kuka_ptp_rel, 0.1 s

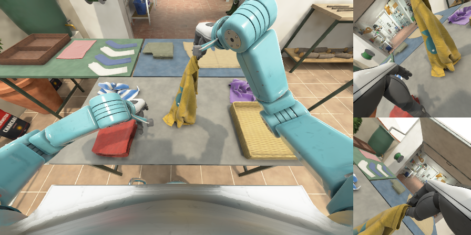R joints 61 17 -37 116 21 -95 38, 543 -74 1207, 37 11 -92, 90 20 38, 0, tips 15 36 125, 22 49 125, 4 50 126. L joints 44 38 -56 138 24 -105 68, 385 141 1017, 0 0 -100, -100 0 0, 96, tips 15 12 123, 21 -106 124, 4 -106 125. Torso joints 389. Base. Head 0 56. Camera 114 0 1433, 56 0 -83, 0 -100 0

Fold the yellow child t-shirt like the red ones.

R: PTP_REL {A1 1.10, A2 0.06, A3 1.14, A4 0.30, A5 1.24, A6 1.27, A7 -1.29}
